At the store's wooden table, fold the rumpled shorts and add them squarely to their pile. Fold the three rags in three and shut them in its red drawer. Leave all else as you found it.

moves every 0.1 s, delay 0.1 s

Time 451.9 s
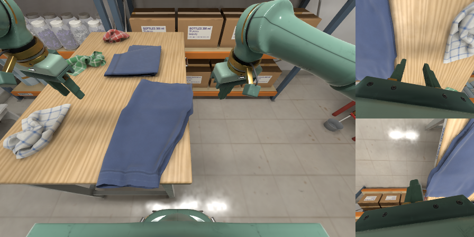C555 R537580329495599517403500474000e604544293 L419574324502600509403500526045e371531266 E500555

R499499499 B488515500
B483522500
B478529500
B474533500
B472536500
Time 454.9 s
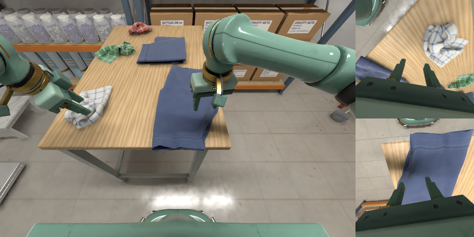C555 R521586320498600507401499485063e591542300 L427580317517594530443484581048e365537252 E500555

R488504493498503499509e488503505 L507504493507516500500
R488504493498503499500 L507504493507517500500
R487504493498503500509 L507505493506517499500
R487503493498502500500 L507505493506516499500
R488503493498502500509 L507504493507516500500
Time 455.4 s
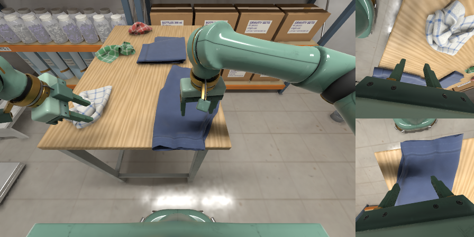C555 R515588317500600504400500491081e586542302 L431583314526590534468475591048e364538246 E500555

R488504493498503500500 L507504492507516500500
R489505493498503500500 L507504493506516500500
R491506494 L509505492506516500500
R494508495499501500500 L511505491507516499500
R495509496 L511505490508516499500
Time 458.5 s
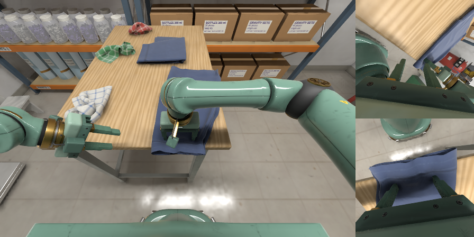C555 R502609304500600500400500500090e574556303 L452594295566571524555432548048e362538236 E500555

R501493491
R502486497
R503482499
R503482499
R502489500
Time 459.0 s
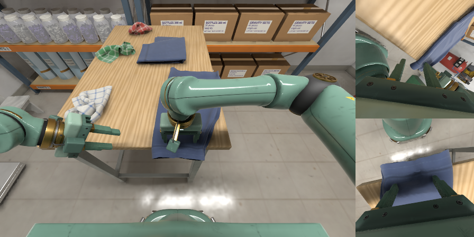C555 R503604300500600500400500500090e575552303 L452594295566571524555432548048e362538236 E500555

R501496500
hold
hold
R502498500500493502497
R504496501501485504500
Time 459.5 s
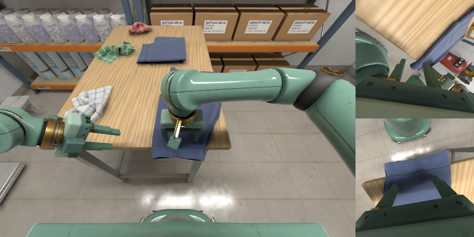C555 R504601301499600500400499496087e576550303 L452594295566571524555432548048e362538236 E500555

R505496502501483505500e513514494
R505496502500483505495
R505497501500483505500
R505496501500483505500
R505496501500483505500
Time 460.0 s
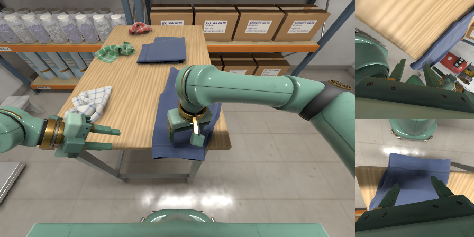C555 R506599301490600499406490467082e582555301 L452594295566571524555432548048e362538236 E500555

R505496501500483505496
R505496501500483505500
R505496501501483505497
R505496501501483505500e508511493
R505496501500483505500e507511493
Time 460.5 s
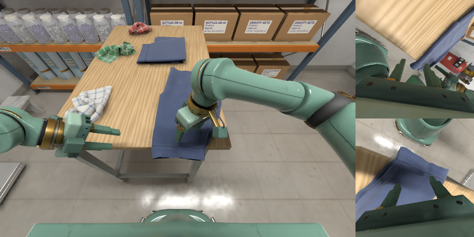C555 R509597302481598495424482438075e588560297 L452594295566571524555432548048e362538236 E500555

R505496501500483505500e506509494
R505496501500483505495
R505496500500484505500
R506497500501484505500
R507498500504484505500
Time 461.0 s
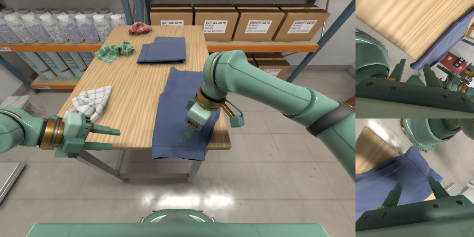C555 R512595303474596487453476415070e593565293 L452594295566571524555432548048e362538236 E500555

R507500499507485506496
R507501499508486507500
R507501498508486507500e508517485
R507501499508485507500
R507501498507485507496
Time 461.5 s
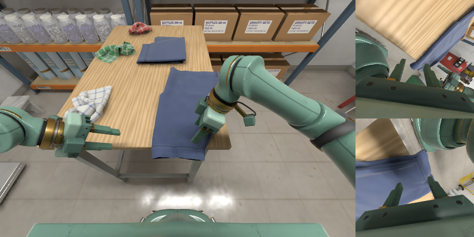C555 R516595302465593492482485403066e598573286 L452594295566571524555432548048e362538236 E500555

R507501498507486506500
R507501498508486506500
R507501498508486507500
R507501498508486507497
R507501499508486507500e504515482
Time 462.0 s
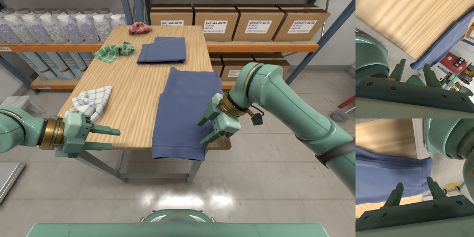C555 R519596302456590494508497400059e602579279 L452594295566571524555432548048e362538236 E500555

R507500498508485507500e503515482
R507501497508485507500
R507501498508485507496
R507501498507486507500
R507501497508486506500
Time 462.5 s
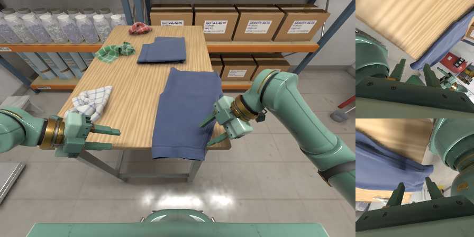C555 R523596301446584493535515407055e604586269 L452594295566571524555432548048e362539236 E500555

R507502496510488505500 L503502499502502499500
R507503495512490505500 L506504497504505499500
R507504495514491505500e499516475 L507505496504506498500
R507504495514492504497e498516473 L508505497504506498500
R507504494514492504500e498514473 L507505497504505498500
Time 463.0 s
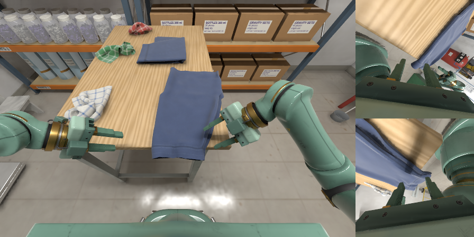C555 R527598298438578500551540424052e605594256 L455596294570568522557428539048e362540238 E500555

R507504494514491504500e497513472 L507505497504505498500
R507504494513491504500e495513472 L507505497504506498500
R507504494513491504500e493513472 L507504497504506498500
R507504494514491504500 L507505496503505498500
R507503494514491505497 L507505497503505498500
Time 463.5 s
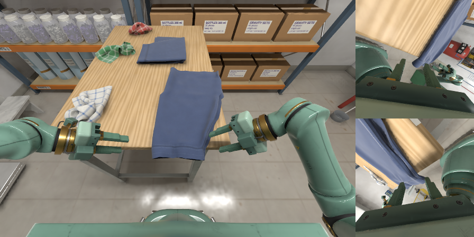C555 R531600295431572508558562448052e602601240 L459599293575563520558423528048e363543240 E500555

R507503494513492505500 L507505497504506499500
R506504494513492504500 L507505497504506498500
R506504494514491504500 L507505496504505498500
R507503493514491504500 L507505496504505498500
R507503493513491504500e485507478 L507504497504505498500
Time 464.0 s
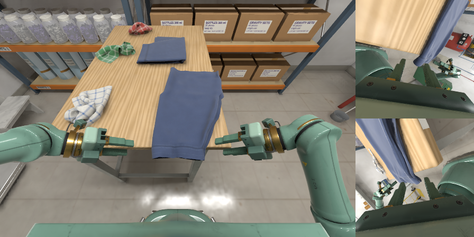C555 R535602292424563513558576473049e598604228 L462602291578560516557420517048e363545242 E500555

R506503494512492504500e485506481 L506504497504505498500
R504502496508495503500 L504503498
R501501498 L502501499501501500500
hold
L500499500
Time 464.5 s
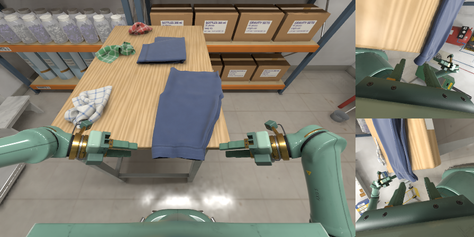C555 R537603290419557515556582490049e592607219 L464603290581557514557418510048e364547244 E500555

hold
hold
L499499500
hold
L499500500
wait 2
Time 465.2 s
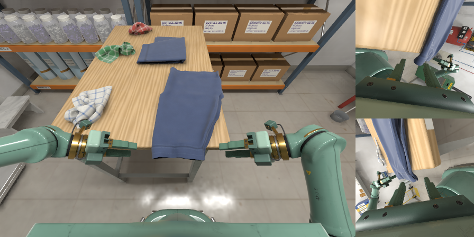C555 R537603290419557515556582490049e592607220 L464603291581557515557418510048e364547243 E500555

R488506499500500500505 L514505498500500500508e504505514
R475514498500500500511 L527511498500500500516e509515525
R471516497 L531513498
R472515497 L530512497
R477509499 L526506499
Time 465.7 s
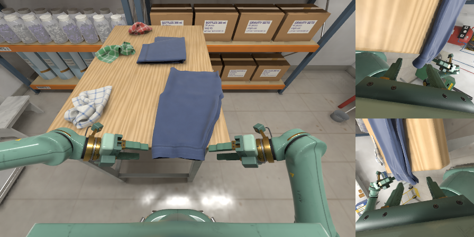C555 R528608290419557514556582490060e583610218 L473607290581557514557418510064e367553252 E500555

R482503501e482505503 L519502502
R483500502e484504505 L516501503
R483500502e486503505 L516500503
R484500502e486502504 L516500503
R485500502e487502504 L514501502
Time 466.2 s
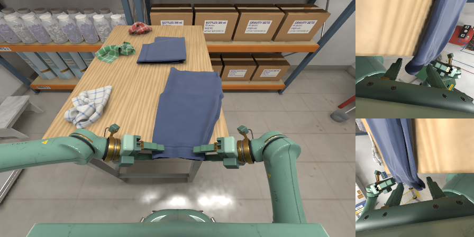C555 R517610290419557514556582490060e573612219 L485609291581557514556418510064e373562260 E500555

R490500501e492501503 L509500501
R497500500e497500501
R500500500500500500500e499499500
Re500499500
hold
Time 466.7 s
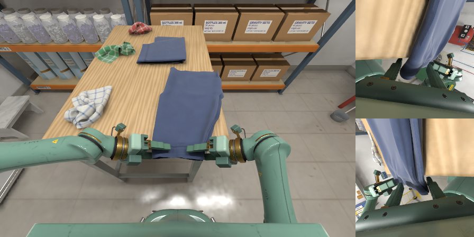C555 R513611291419557514556582490060e569613220 L489609291581557514556418510064e376565263 E500555

hold
R502499499500500500485 L498500499500500500484
R504499499500500500470 L496500499500500500468
R504499499 L496500499
R504499499500500500484 L496500499500500500490
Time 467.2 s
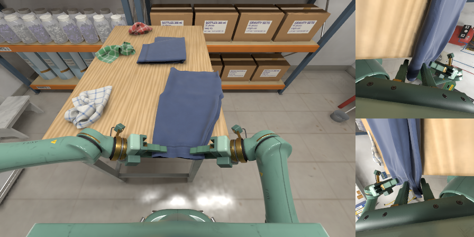C555 R514611291419557514556582490030e571613220 L488610291581557514556418510032e375564262 E500555

R504499499 L495500499500500500490
R504500498500500500493 L495500499500500500490
R504500499500500500493 L496500499500500500490
R504500499 L496500499500500500494
R503500500 L498500499500500500494
